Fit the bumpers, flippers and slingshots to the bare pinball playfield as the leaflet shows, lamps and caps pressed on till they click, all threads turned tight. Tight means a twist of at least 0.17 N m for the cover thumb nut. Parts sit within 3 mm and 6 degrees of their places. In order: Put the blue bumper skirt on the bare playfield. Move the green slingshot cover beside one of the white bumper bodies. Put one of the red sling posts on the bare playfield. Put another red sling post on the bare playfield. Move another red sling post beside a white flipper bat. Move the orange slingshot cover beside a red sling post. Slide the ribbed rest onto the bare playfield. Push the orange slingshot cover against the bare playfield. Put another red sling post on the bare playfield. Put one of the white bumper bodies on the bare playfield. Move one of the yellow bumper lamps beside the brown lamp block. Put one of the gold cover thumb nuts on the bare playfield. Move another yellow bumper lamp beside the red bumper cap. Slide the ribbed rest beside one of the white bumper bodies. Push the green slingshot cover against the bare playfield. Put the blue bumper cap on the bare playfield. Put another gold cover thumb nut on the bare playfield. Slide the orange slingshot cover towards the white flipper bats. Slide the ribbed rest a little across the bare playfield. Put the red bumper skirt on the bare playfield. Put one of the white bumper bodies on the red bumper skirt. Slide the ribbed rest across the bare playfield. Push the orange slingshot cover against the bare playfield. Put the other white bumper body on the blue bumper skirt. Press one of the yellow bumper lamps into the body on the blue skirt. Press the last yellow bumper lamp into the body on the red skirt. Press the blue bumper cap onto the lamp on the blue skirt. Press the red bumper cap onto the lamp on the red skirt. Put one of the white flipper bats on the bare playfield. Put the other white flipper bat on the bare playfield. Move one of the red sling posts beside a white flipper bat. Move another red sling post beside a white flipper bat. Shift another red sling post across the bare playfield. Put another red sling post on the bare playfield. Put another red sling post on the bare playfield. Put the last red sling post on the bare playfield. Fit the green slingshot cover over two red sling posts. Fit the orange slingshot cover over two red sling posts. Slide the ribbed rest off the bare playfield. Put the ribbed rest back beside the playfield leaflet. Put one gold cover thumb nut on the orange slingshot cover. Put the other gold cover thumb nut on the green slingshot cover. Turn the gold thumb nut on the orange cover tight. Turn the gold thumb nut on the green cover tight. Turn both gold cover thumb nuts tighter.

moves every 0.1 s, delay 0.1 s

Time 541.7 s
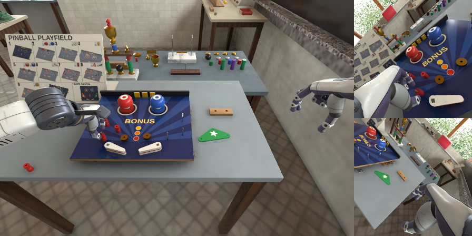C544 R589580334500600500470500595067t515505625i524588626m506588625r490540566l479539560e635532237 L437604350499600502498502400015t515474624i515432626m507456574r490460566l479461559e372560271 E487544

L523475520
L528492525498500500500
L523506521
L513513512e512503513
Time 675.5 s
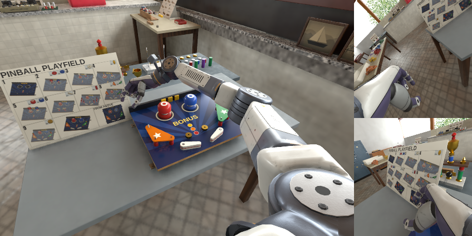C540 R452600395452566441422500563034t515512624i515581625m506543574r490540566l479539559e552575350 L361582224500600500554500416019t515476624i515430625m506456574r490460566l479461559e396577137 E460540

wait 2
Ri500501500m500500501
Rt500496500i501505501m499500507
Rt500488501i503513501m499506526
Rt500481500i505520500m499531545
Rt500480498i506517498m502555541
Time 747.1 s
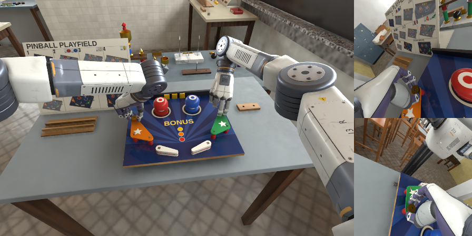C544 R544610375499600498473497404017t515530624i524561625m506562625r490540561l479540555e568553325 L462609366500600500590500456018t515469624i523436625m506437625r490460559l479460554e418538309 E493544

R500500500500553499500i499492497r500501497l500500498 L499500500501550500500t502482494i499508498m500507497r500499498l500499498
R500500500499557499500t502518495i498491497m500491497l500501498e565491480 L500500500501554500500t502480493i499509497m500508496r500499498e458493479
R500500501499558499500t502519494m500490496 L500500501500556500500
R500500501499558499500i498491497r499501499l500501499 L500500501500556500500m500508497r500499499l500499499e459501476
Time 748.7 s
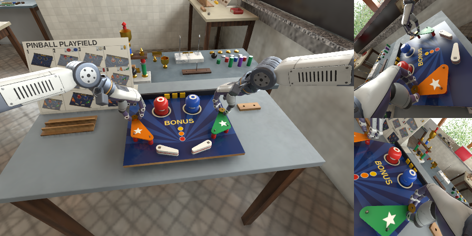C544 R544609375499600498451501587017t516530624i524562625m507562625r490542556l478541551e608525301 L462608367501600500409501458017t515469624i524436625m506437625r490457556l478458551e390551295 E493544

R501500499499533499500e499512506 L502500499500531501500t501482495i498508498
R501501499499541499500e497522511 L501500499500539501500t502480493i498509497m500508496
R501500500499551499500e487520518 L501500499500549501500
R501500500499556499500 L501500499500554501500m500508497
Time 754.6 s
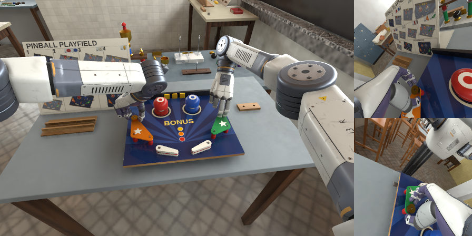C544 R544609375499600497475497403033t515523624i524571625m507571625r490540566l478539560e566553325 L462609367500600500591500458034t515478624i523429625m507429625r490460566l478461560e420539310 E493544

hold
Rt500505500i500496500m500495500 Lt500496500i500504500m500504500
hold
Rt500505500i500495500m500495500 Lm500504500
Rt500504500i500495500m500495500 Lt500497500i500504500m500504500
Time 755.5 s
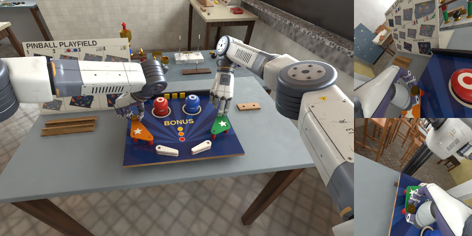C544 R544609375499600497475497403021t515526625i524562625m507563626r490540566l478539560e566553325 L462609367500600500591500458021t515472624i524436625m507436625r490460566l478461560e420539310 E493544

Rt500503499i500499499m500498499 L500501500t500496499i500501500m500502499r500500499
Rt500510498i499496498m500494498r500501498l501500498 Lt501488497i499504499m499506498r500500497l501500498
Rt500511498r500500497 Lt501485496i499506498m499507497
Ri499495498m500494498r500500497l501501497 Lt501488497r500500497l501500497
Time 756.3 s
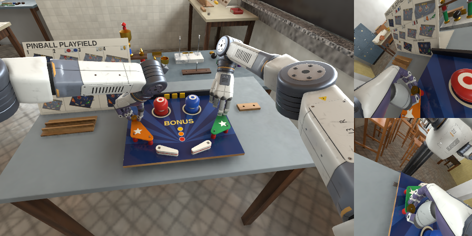C544 R544610375499600497475497403017t515529624i524560625m507562625r490540561l479540555e566553325 L462609367500600500591500458018t515470624i524438625m506438625r491460560l479460555e420539310 E493544

R500500501500508499500m499493497r500500497l500500498 L500500500500507500500t501485496i499507498r500500497l500499498
R500501501500528499500 L500500500500526500500m500508497l500499498
R500501500500547499500t502513497i498493498m499492497r500501498l500501498e551496489 L500500500500544500500r499499498l500499498e466489485
R501500500500556499500t502515496i498492498m500491497 L500500500500554500500t501484495i498508497l500499498
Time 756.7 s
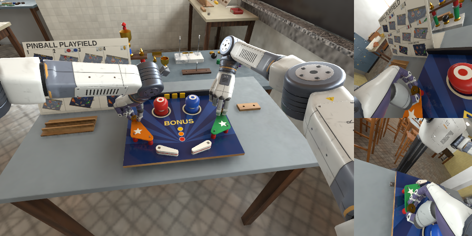C544 R544610375499600498447498415017t515529624i524561625m506562625r491540558l479540553e575552324 L462609367500600500574500433018t516470624i524438625m506438625r490460558l479459553e413537307 E493544

R501500500499558499500t502517495i498491497m500490496e567492476 L500501500500556500500t501482494i498509497m500509496
R501500501500558499500t502518495i498490497r499501499l500501499 L500501500501555500500r500499499
R501500501500558500500e559487468 L500500500501554500500t500482494e462502477
R501500501500558500500l500501499 L500501500500554500500r500498499
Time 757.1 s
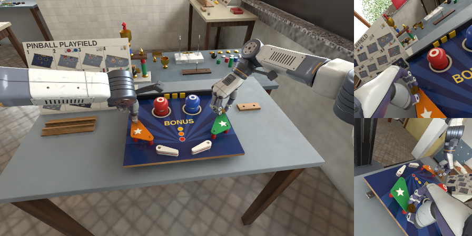C544 R544610375500600498403500477017t515529624i524561625m506562625r490541557l478541551e599549313 L462609367500600500510500400017t516470624i523438625m506438625r490459557l478459551e397537299 E493544

R501500500500554500500r500501499 L500501500500551500500e476499482
R501500500500548500500 L499500500500545499500
R501500500500541500500e518478481 L499500500500539499500
R501500500500538500500 L500500500500535499500
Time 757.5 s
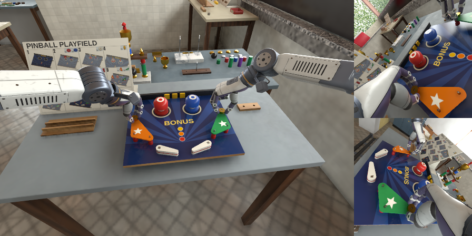C544 R544609375499600497409500541017t515529624i524561626m506562625r490542556l478542551e611542303 L462609367499600500450500414017t515470624i523438625m507438625r490458556l478459551e390537294 E493544

R501500500500535499500 L500500501500533499500
R502500500500533499500 L500500501500531499500e495530501
R502500500500531499500 L500500500500530500500
R501500499500531499500e484465500 L500500500501529500500
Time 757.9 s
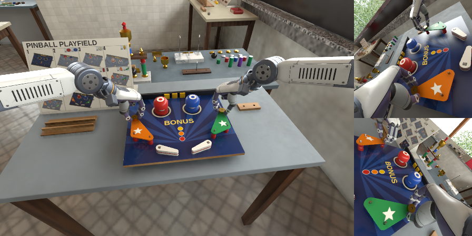C544 R544609375499600498440501580017t516529624i524561626m506562625r490542556l478542551e610530301 L462609367500600500416500446017t515470624i523438625m507438625r490458556l478459551e388547294 E493544

R501500499499530499500e486476501 L500500500501529500500
R501501499499530499500e493492502 L500500500500529500500
R501501499499530499500e498505504 L500500500500529500500
R501501499500535498500e500517508 L500500500500534501500
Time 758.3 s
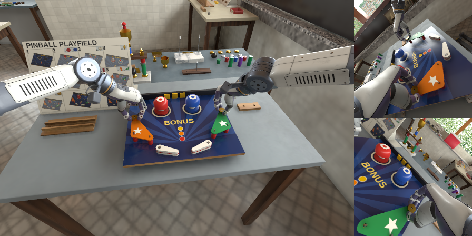C544 R544609375498600497476502597017t515530624i524561626m506562625r490542556l478542551e607525301 L462609367501600500402501483017t515470624i523438625m507438625r490458556l478459551e392554297 E493544

R501501499499545498500e496525514 L500500500500543501500
R502500499499554498500 L500500501500551501500
R502500499499558498500 L500500501500554500500
R501500499499558498500 L500500500500555500500
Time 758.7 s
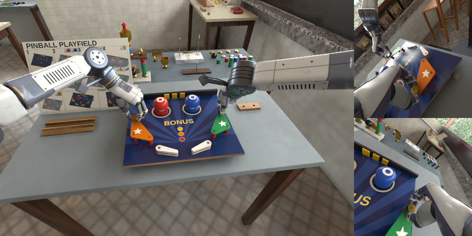C544 R545609376498600498545503589017t516529624i524561626m506562625r490542556l478542551e601531308 L462609367501600500412501548017t515470624i524438625m507438625r490458556l478459551e408558307 E493544

R500500499499558498500 L500500500500555501500
R500500499499546498500 L501500500500544501500
R500500499499525498500t500515495i498492497m500492497r500501499 L501499500500525501500t499483495m499510496
Rt500517494i498491496m500491496
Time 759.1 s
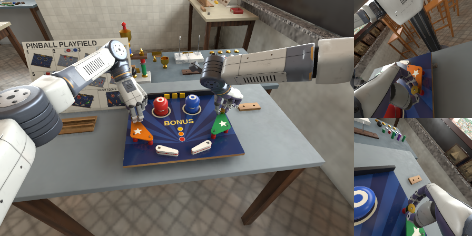C544 R544610375499600498583502556017t516529624i524561626m506561625r490542556l478542551e587532316 L462609366502600499445501583017t516470624i523438625m506438625r490458556l478459551e430557313 E493544

R500500498500501500500t499512496i499493497m500493497
Rt500514496e499497499
Rt500516495i499491497m499491496 Le498496500
Rt500518494
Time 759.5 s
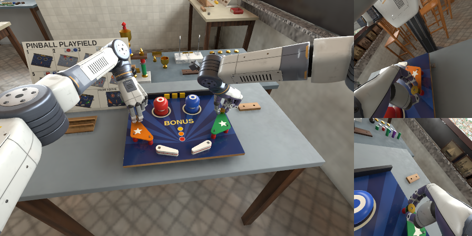C544 R545609375499600498584502555017t516529624i524561625m507561625r490543555l478542551e587531316 L462609367501600500446501584017t515470624i523438625m506438625r490458556l478459551e431557313 E493544

Ri498491497
hold
Rt500514496i498493498m500493497 Lt499486496i499507498m500507497
Rt500505499i500498499m500497499 Lt499495499i500502499m500502499
Rt500499500i500501500m500501500 Lt500501500i500499500m500499500
Rt500497500i500503500m500503500 Lt500503500i500497500m500497500
Rt500495500i500505500m500505500 Lt500505500i500495500m500495500
Rt499493500i500508500m500508500r500498504l500498504 Lt499507500i500493500m500492500r500501502l500501502
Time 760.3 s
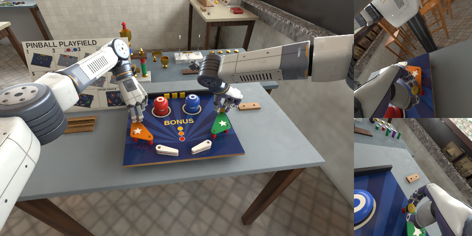C544 R544609375499600498584502555026t516525624i525566625m506566625r490543556l478542551e587531316 L462609367500600500445500584026t515474624i524433625m506434625r490458556l478459551e431557313 E493544

Rt499497500i499507500m500506500r500499503l500499503 Lt500504500m500494500r500502506l500502505
Ri499504500r500498507l501498506 Li500497500r500500505l500501504
Rr500499504l500500503 Lr500501503
Rl500500503 Lr500500502l500500502
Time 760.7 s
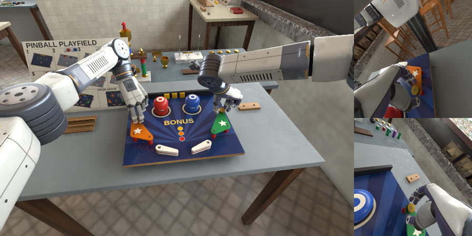C544 R544609375499600498583502555033t515523624i524571625m506571625r490541562l478540556e587531316 L462609367500600500445500584034t515478624i524429625m506429625r490459562l478460556e431557313 E493544

R500500500500496500500r500500502l500500502 L500501500500496500500r500500502
R500500501500478501500r500500502 L499501500500479500500r500500502
R500500501500458501500r500500502e534497483 L499501500500461500500r500500502l501500502e443501486
R501500500500446501500r500500502l501500501 L498499499500449500500r500500502
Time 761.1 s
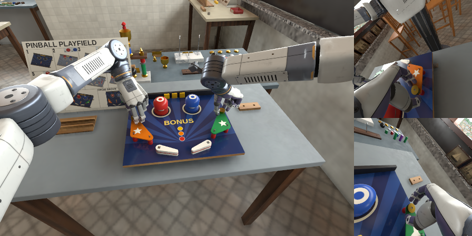C544 R544609375499600497558503581033t515523624i524571625m506571625r490540564l478540558e593531313 L462609367500600500421500561034t515478624i524429625m506429625r490459564l478460558e421557311 E493544

R500499498501443502500r500500502e544503474 L500499499500446500500r500500502
R500499499501444502500 L500499499501445499500l500501501
R500500500501445502500l500499501 L501499500501447499500r500501501e448492470
R501500500501451502500 L500499500501453498500
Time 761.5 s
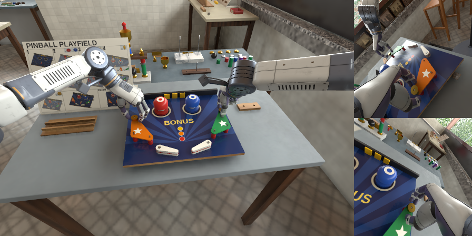C544 R544610375500600497488503599033t515523624i524571625m506571625r490540566l479539559e608533304 L462609367499600500400499494034t515478624i524429625m506429625r490460566l478461560e398557301 E493544

R501500500501457502500 L500499500500458498500
R501500501501461502500e510508493 L500500500500462499500e480478484
R500500502501462502500e510522496 L500500500500464499500
R500499501501464502500 L500500500501466500500
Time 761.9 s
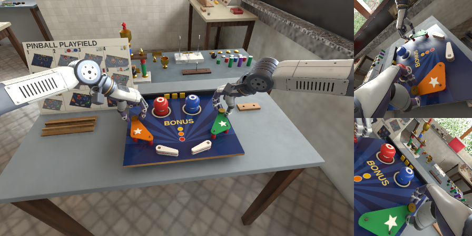C544 R544609376500600498444502583033t515523624i524571625m506571625r490540566l479539560e614538300 L462609367500600500413500451034t515478624i524429625m506429625r490460566l478461560e389549295 E493544

R501500500500464501500 L500500499500466500500e498470494
R501499500501463501500 L501499500500465500500
R500501500501462501500 L500500500500465499500e505479500
R500501500500463501500 L500500500500465499500e506492503
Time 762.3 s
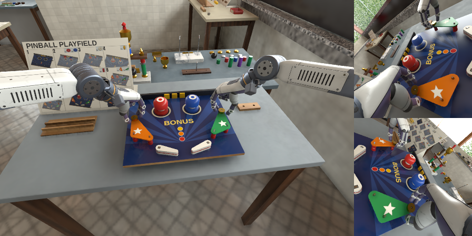C544 R544609375499600498409500541033t515523624i524571625m506571625r490540566l479539560e613547302 L462609367500600500449500414034t515478624i524429625m506429625r490460566l478461560e389538293 E493544

R499501501500460501500 L500500500500461500500
R499500500500454501500 L500500501500455500500
R500500500501449501500 L501500501500451500500
R500500500501445501500e451509531 L501500501500447500500e532495521
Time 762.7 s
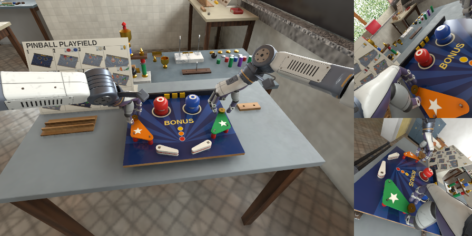C544 R545609375499600498401499489033t515523624i524571625m506571625r490540566l479539560e604553311 L462609367501600500499500400034t515478624i524429625m506429625r490460566l478461560e395537297 E493544

R500501501500443501500 L500500501500446500500
R500501501500442501500 L499500501500445501500e544498524
R499500500500447500500 L500501499499449501500
R499499500501457500500 L501500499499458501500
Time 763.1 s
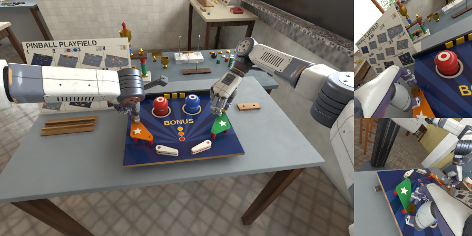C544 R544609375498600498435497424033t515523624i524571625m506571625r490540566l479539560e581556322 L462609367500600501564500423034t515478624i524429625m506429625r490460566l478461560e410536305 E493544

R500500500501466499500 L501500499499467500500
R501500500501471499500e466492507 L500500499500472500500e514505505
R500500500500476499500e472488505 L500501499500478500500e511504504
L500500500499487501500
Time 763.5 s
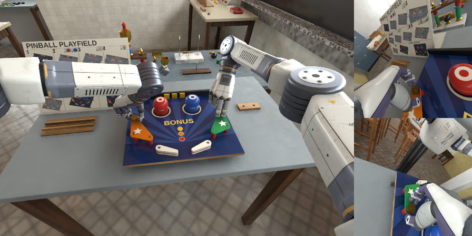C544 R544610375498600498471497404033t515523624i524571625m506571625r490540566l479539560e567554325 L462609367501600501589500454034t515478624i524429625m506429625r490460566l478461560e418539309 E493544

hold
hold
hold
Rt500504500i500496500m500496500 Lt500495500i500504500m500504500
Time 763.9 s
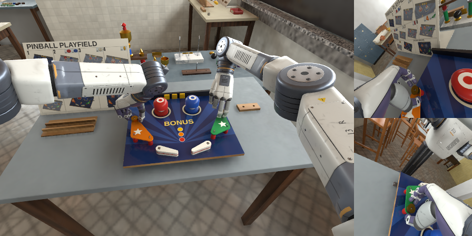C544 R544610375499600497475497403033t515523624i524571625m506571625r490540566l479539560e566554325 L462610367500600500591500458034t515478624i524429625m506429625r490460566l478461560e420540310 E493544

Li500505500m500505500
Rt500504500i500496500m500495500 Li500505500
R501500500t500503500i500496500m500495500 Lt500496500i500505500m500505500
Rt500503500i500496500m500495500 Lt500496500i500505500m500505500
